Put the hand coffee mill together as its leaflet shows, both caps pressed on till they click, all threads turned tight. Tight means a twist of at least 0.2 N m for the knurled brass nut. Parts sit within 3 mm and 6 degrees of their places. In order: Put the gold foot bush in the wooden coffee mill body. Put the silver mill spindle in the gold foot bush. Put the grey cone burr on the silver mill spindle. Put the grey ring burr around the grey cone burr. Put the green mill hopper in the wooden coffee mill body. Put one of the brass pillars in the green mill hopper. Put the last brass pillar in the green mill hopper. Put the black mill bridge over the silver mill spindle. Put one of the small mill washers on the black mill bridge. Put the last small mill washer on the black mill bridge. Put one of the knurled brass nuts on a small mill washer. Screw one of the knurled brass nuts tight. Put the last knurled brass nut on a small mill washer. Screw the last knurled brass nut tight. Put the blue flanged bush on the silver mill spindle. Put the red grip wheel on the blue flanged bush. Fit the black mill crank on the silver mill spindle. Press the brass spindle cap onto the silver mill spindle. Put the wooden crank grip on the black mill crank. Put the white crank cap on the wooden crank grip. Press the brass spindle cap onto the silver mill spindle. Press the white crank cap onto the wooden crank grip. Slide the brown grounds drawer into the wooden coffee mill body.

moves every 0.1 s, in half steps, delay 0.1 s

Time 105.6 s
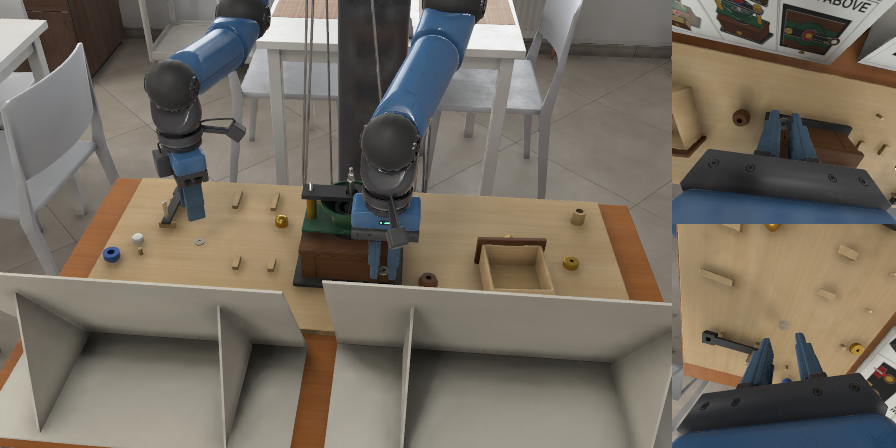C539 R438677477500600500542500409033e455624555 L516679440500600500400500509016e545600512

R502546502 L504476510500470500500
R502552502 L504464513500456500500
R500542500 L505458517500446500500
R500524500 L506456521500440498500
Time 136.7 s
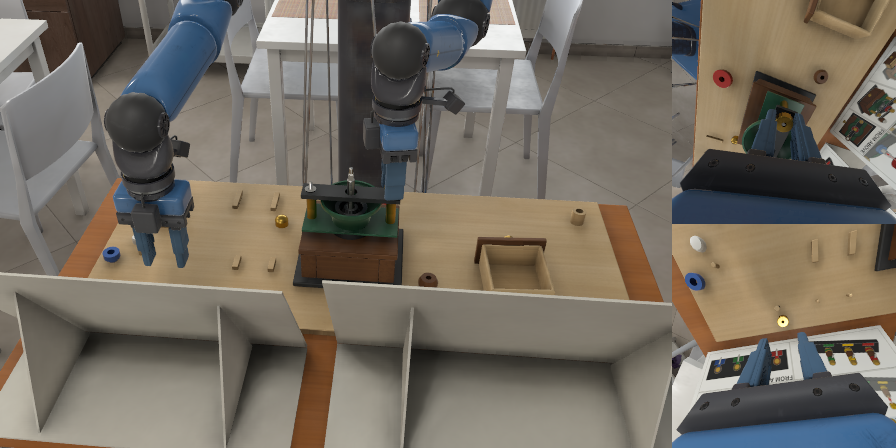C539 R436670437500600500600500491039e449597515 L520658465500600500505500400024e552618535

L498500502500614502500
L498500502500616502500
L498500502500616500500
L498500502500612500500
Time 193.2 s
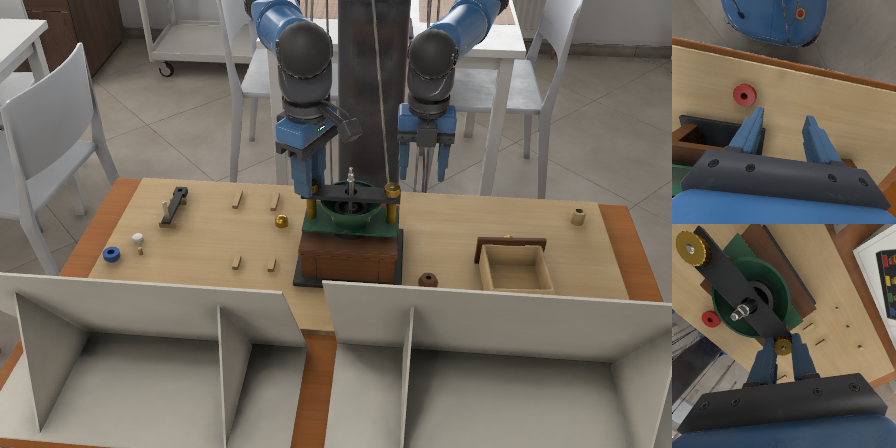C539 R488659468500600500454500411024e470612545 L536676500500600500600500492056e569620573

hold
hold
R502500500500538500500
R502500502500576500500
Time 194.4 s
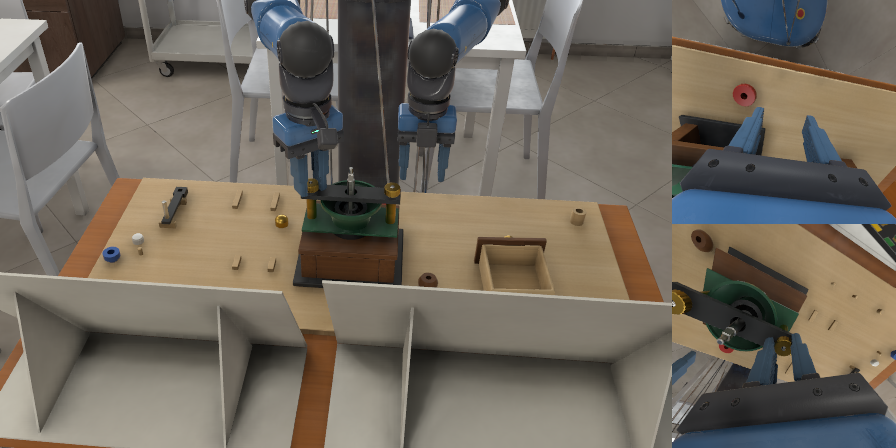C539 R488659468500600500414500449023e470612545 L536676500500600500600500492056e569620573

R500500500500500500500
hold
hold
R500500500
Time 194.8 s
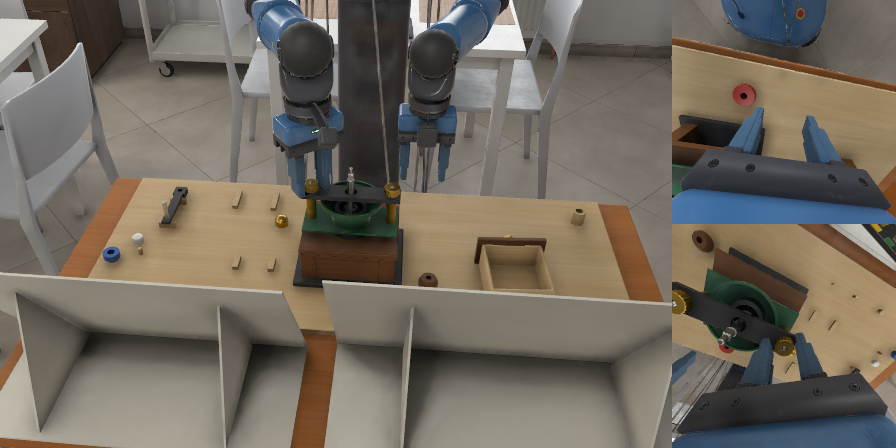C539 R488659468500600500414500449033e470612545 L537676500500600500600500492056e569620573

R500496500
R498478500500496500500
R490460500500490500500
R463456498500478500500
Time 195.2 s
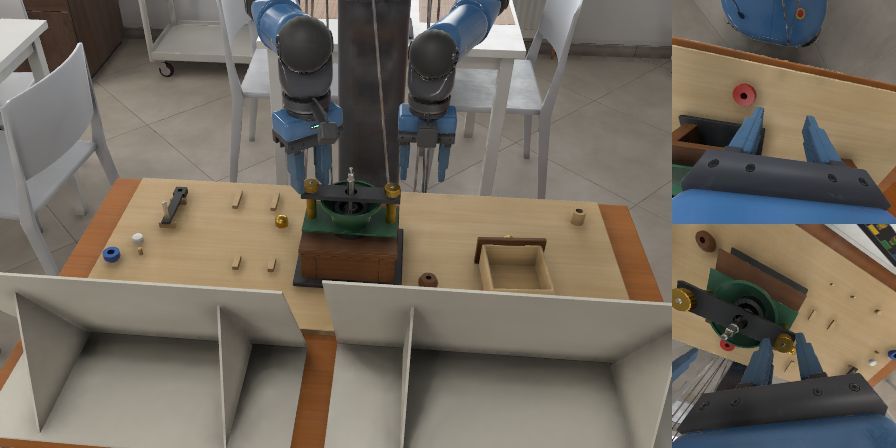C539 R488656468500600500415500447033e470612545 L537676500500600500600500492056e569620573

R434464495500462500500
R406480494500448500500
R389494495500438500500
R388506495500434500500
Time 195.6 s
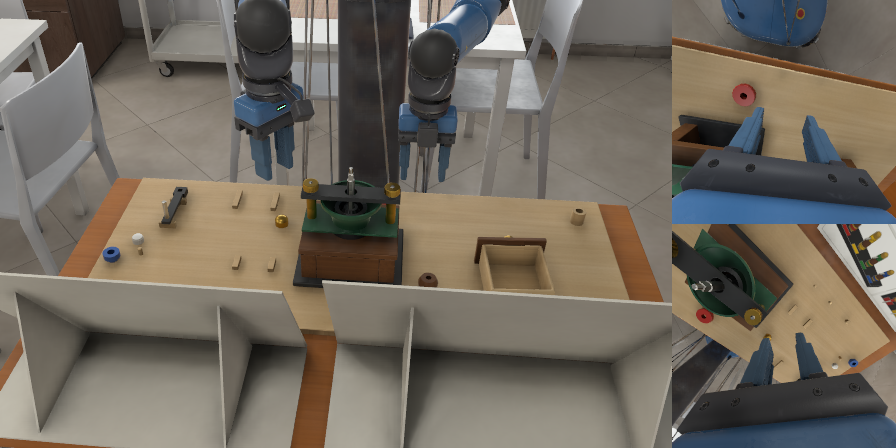C539 R472650467501600500437500423033e466612544 L537676500500600500600500492056e569620573

R391514495500432502510
R396522496500432502500
R402528497500432502500
R404534497498432502500
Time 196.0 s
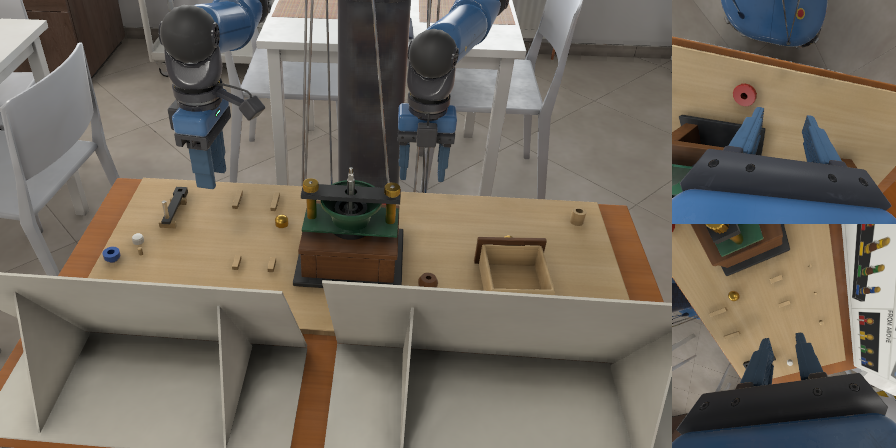C539 R448654466501600500483500401033e457612543 L536676500500600500600500492056e569620573

R404538497498432500500
R404544499500432500500
R406550496500432502500
R406558496498434502500
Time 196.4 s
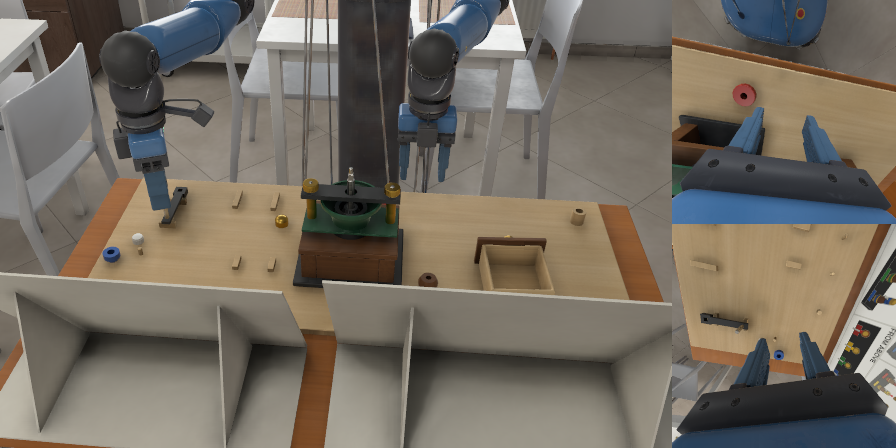C539 R424664465501600500540500409043e448609541 L536676500500600500600500492056e569620573

R408566498498434500500
R419576500498438500500
R433580500498446502500
R457570499498464502500
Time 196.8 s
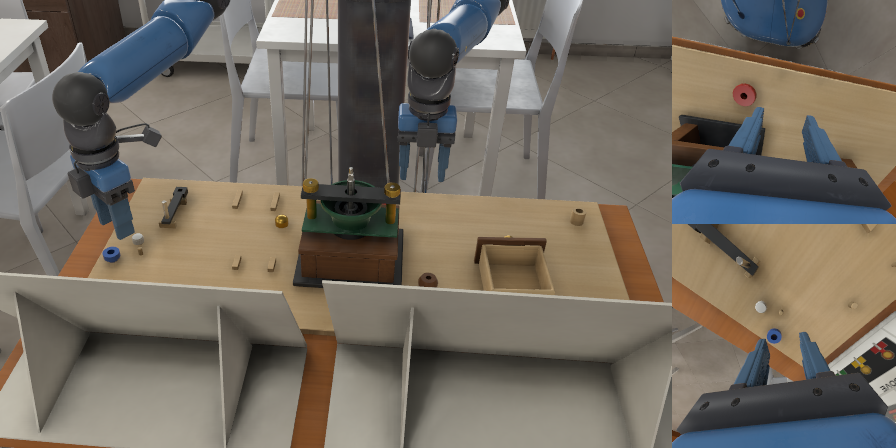C539 R407679465501600500574499433043e441606537 L536676500500600500600500492056e569620573

R484550499498480502500
R498526498
hold
R502500500500500500500
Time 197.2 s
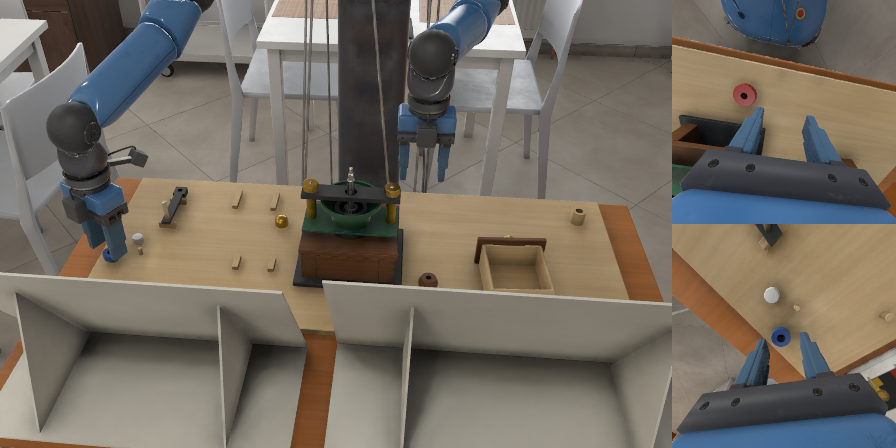C539 R403688464500600500582500443043e436601532 L536676500500600500600500492056e569620573

hold
hold
R499504504
R498512511500502500500
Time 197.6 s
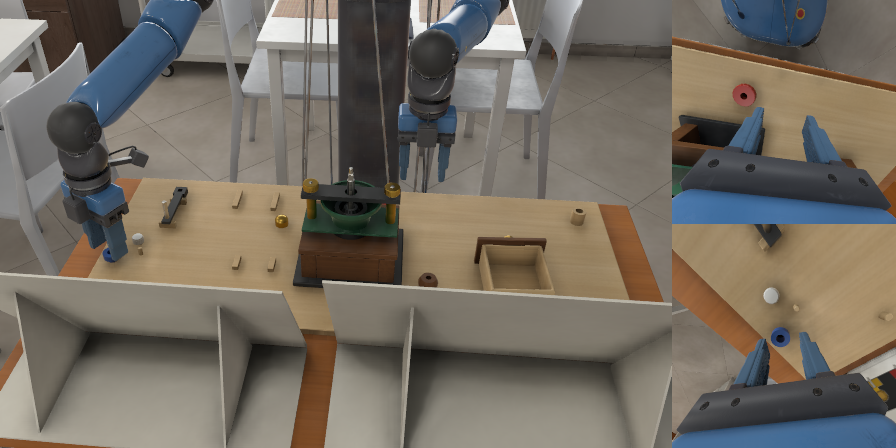C539 R403688464500600500582500443043e436601532 L536676500500600500600500492056e569620573

R499520508
R501526504500502502460
R500516500500500502460
R500506500500500500460
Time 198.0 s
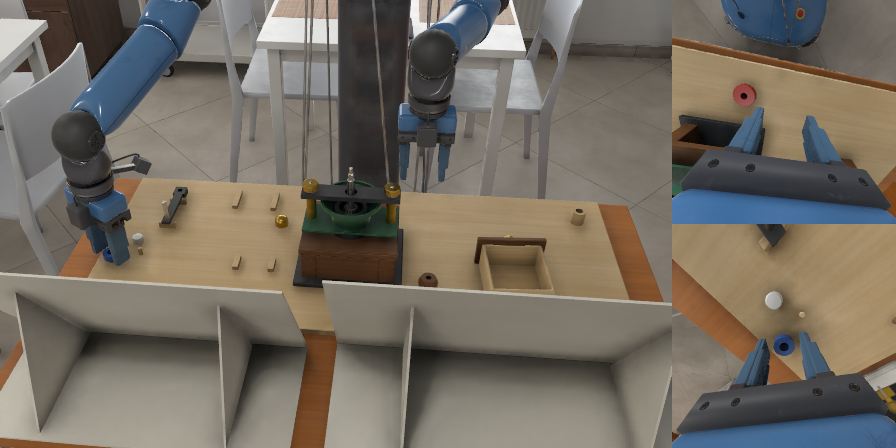C539 R403693466500600500582500443043e436600531 L537676500500600500600500492056e569620573

hold
R500498500500500500468
hold
R502496500
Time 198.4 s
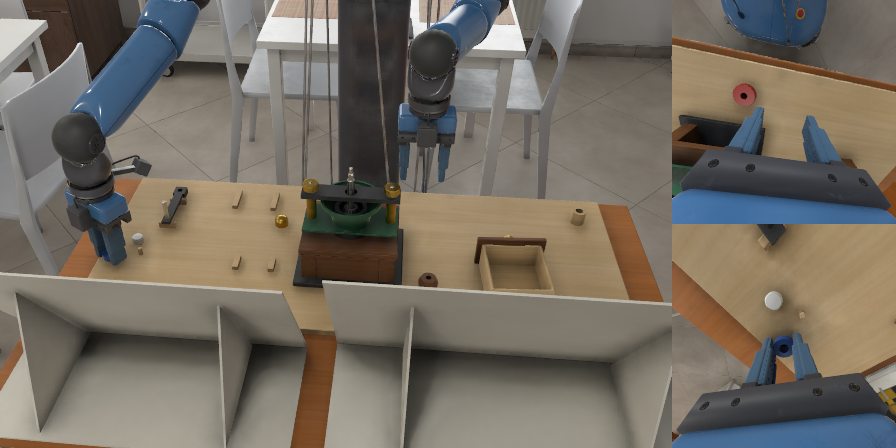C539 R403693466500600500582500443026e436600530 L536676500500600500600500492056e569620573

R504478499
R510454498
R534438498
R560428495
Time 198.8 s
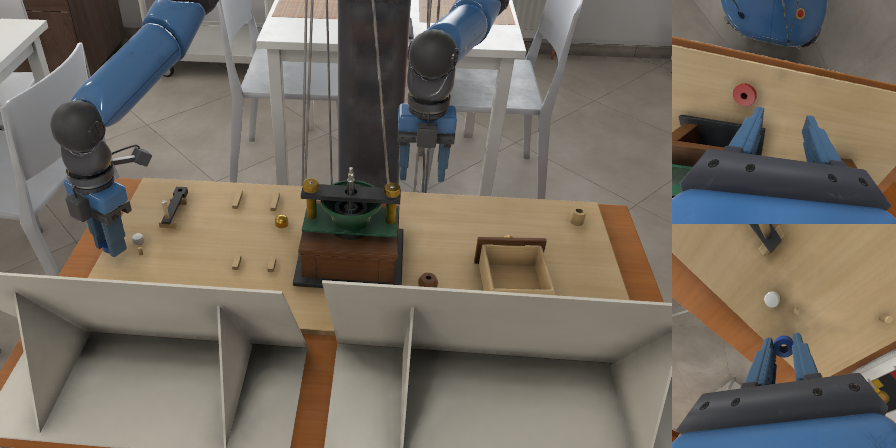C539 R405686465500600500582500442026e438603534 L536676500500600500600500492056e569620573

R582430496
R595436496
R601442494
R603446494
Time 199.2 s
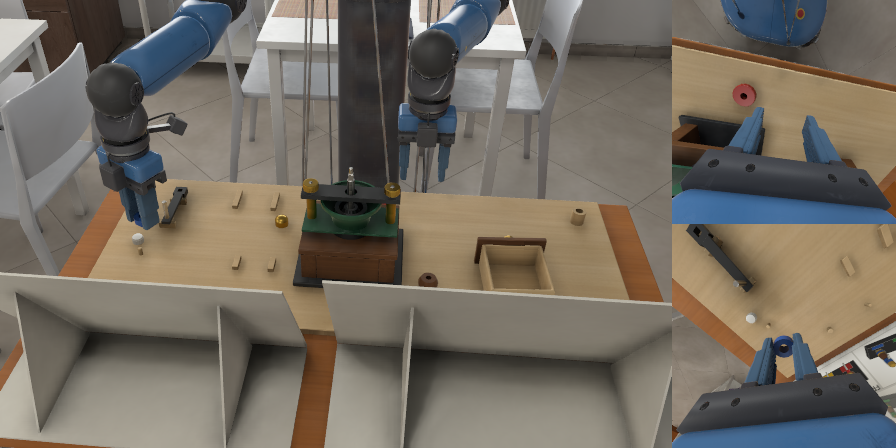C539 R423671464499600500582500442026e447609540 L537676500500600500600500492056e569620573

R605450496
R607454497
R609454499
R610456501
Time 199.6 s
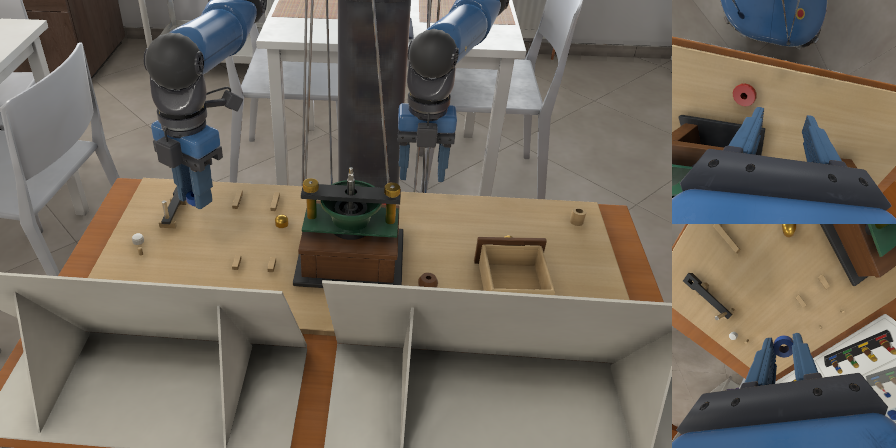C539 R446660463499600500582501442026e455611542 L536676500500600500600500492056e569620573

R610458501
R610460503
R608462503
R608462503
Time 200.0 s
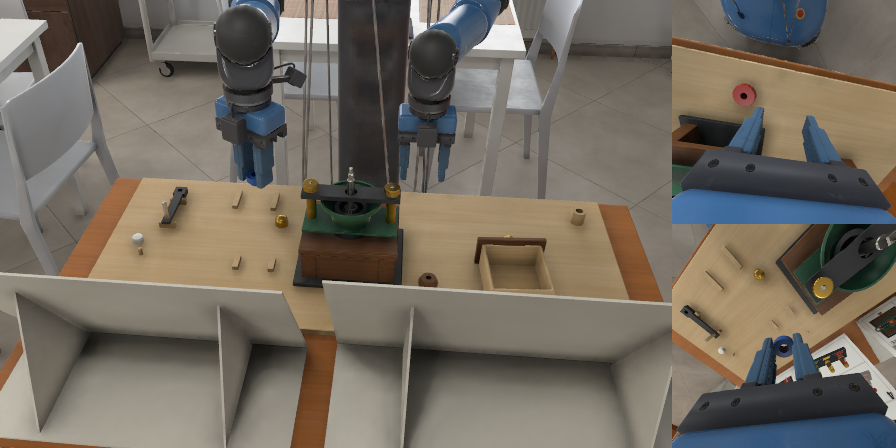C539 R471651464499600500582501442026e464611542 L537676500500600500600500492056e569620573

R611464505
R611468507
R601476509
R583486508
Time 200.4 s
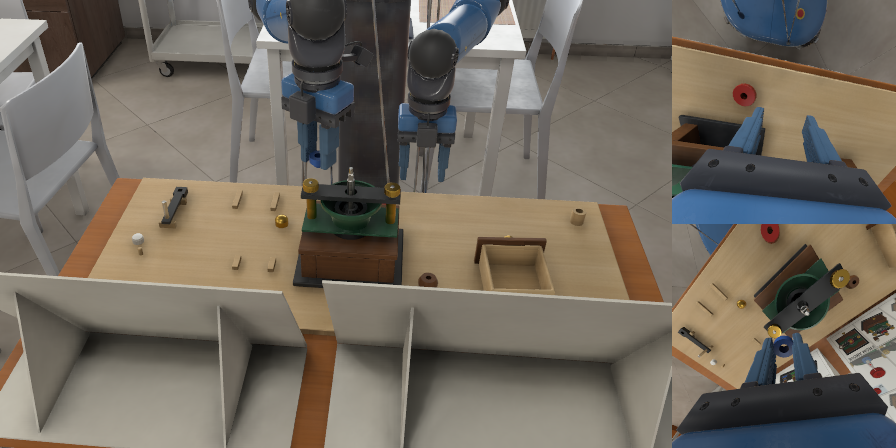C539 R495644465499600500582501442026e473609539 L537676500500600500600500492056e569620573

R552502505
R523514502
R506514501
R500506502
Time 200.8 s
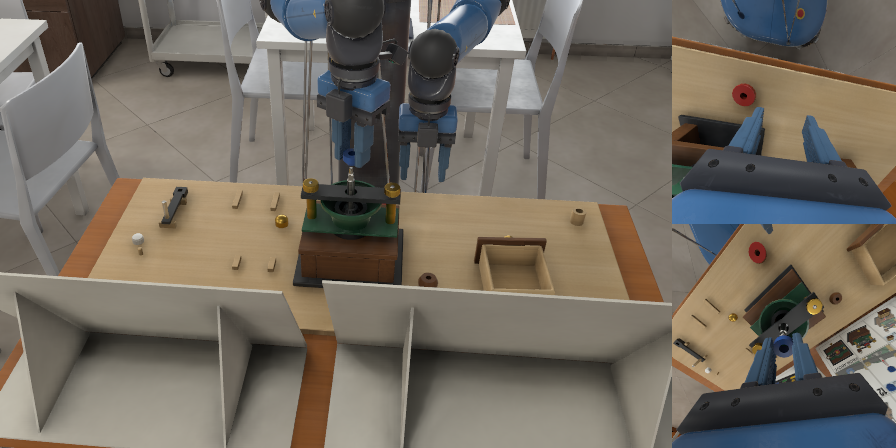C539 R505645466499600500582500442026e478608538 L537676500500600500600500492056e569620573

hold
hold
hold
hold
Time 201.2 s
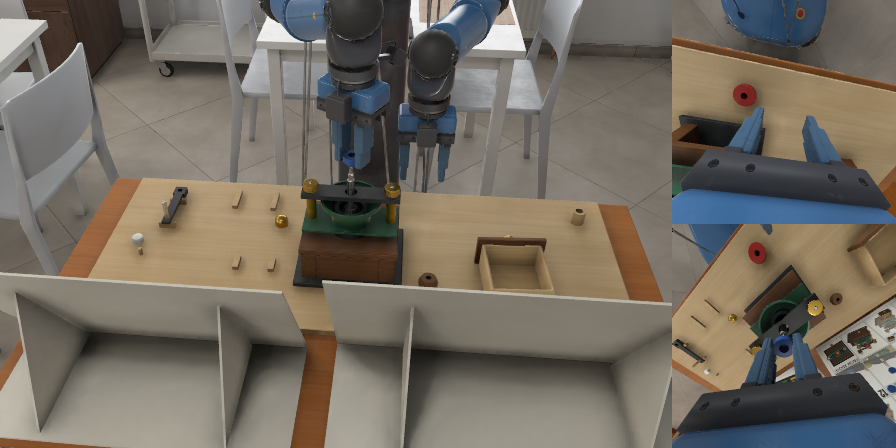C539 R505645466500600500582500442026e478608538 L536676500500600500600500492056e569620573

R498502500
R498506500498500498500
R498510500
R500510500500500500500
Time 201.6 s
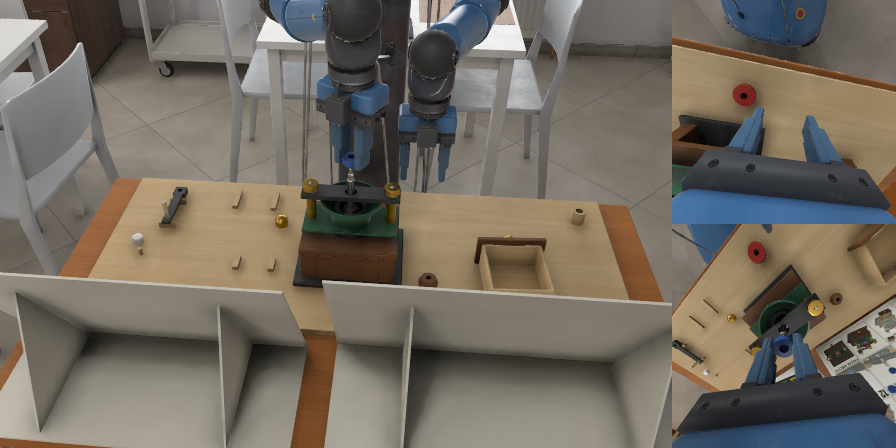C539 R504646466500600499582499442026e477608539 L536676500500600500600500492056e569620573

R500510502
R500510502
R500512500
R500510500
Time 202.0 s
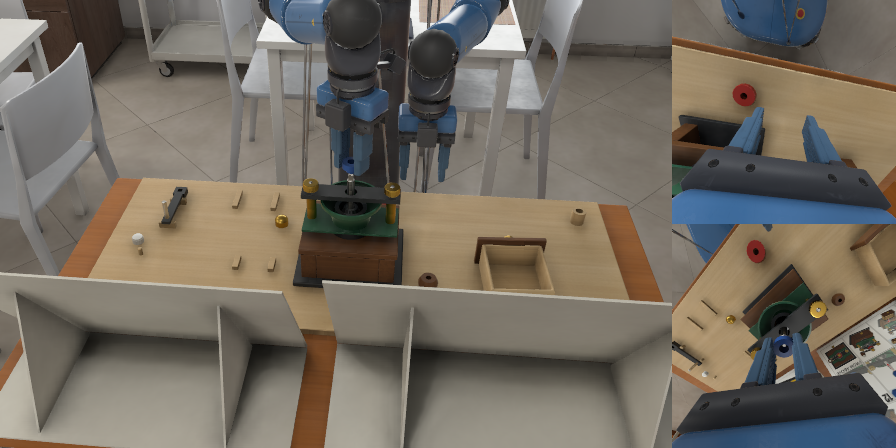C539 R504648466500600500582500442026e477608540 L537676500500600500600500492056e569620573

R500506500
hold
hold
hold
R500508500
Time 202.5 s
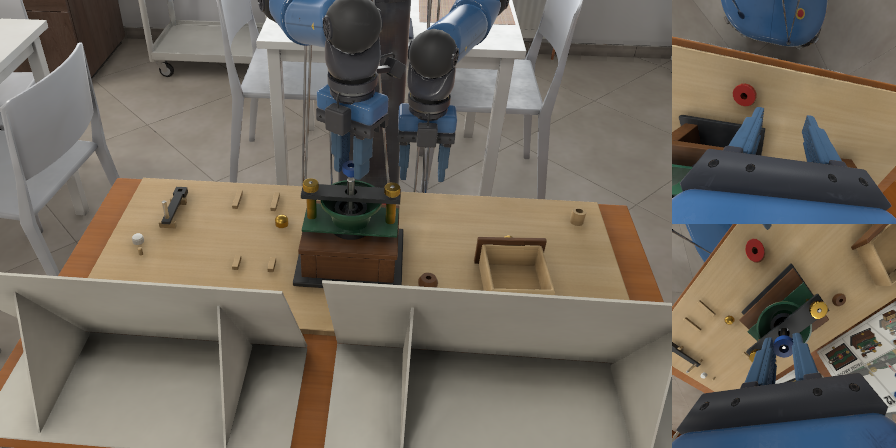C539 R504650466500600500582500442026e477609540 L536676500500600500600500492056e569620573

R500518500
R500524502
R500526502
R500524500
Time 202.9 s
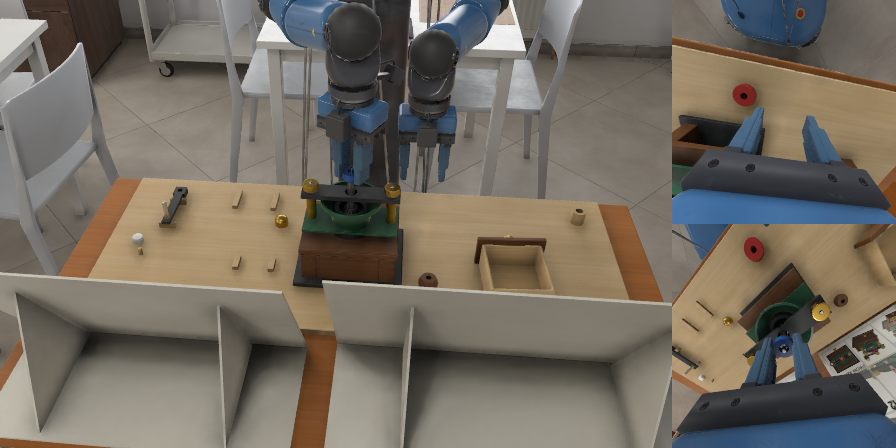C539 R504653466500600500582500442026e477609540 L537676500500600500600500492056e569620573

R500520500
R500518500
R502516500500500500514
hold
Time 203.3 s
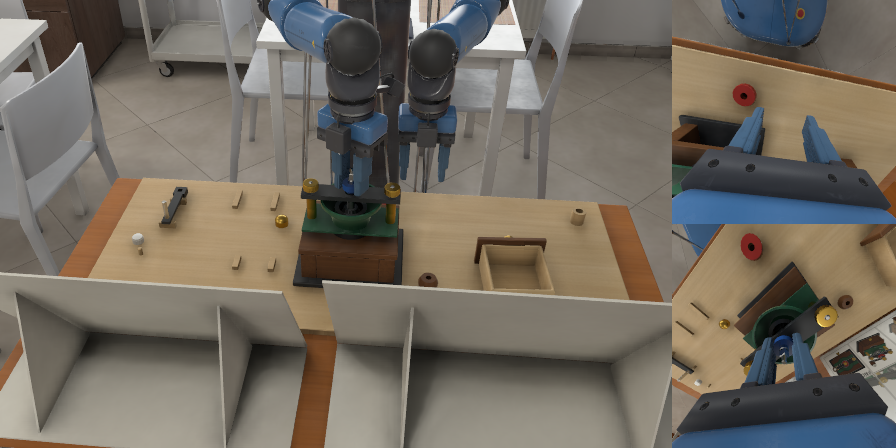C539 R504658466500600500582500442026e477609541 L537676500500600500600500492056e569620573

hold
hold
R500500500
hold
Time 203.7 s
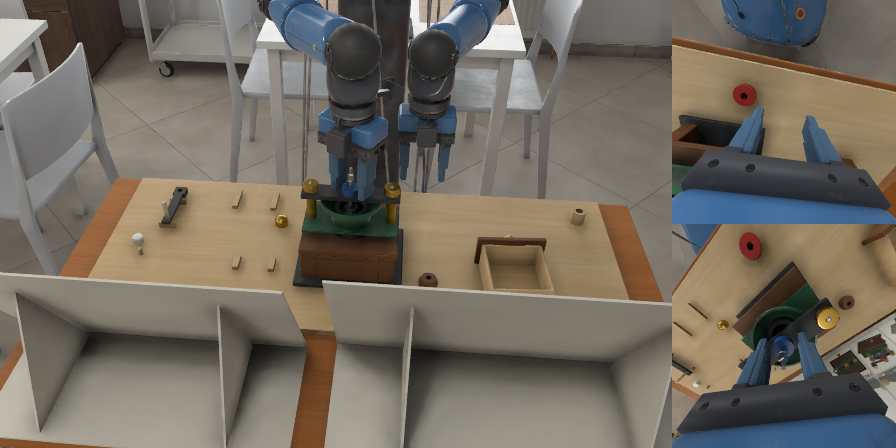C539 R505659466500600500582500443040e477609541 L536676500500600500600500492056e569620573

R500498500
R498482498
R493468493500498500500 L496502501500498500500
R474468478500496500500 L476510502500492500500
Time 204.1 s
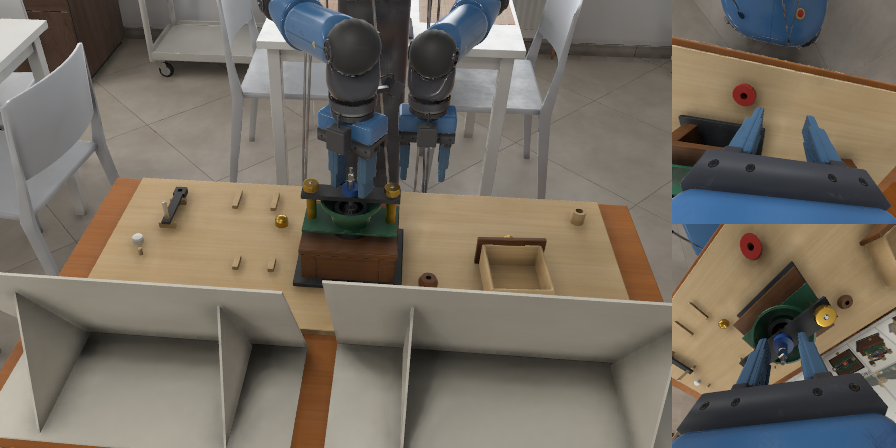C539 R504657466500600500582500443040e477609541 L536676500500600500600500492056e569620573

R449476464500494500500 L452522502500484500500
R420488463500490500500 L428534505500472500500
R397502469500488500500 L416542507500466500500
R387516492500488500500 L438542507500474500500
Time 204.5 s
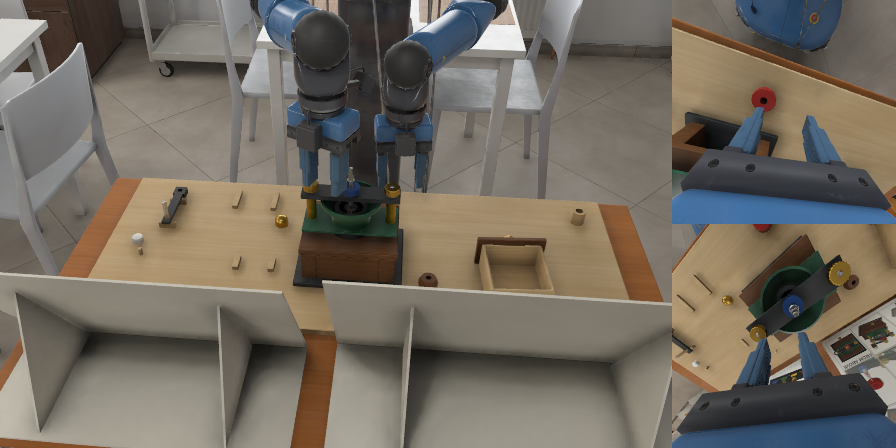C539 R491653459500600500585500448040e473607536 L524682501500600500600500508056e567620570

R389524514500488500497 L468538506500486502500
R396528535500486502500 L489522504500494502500
R403528550500484502500
R409532561500484502500
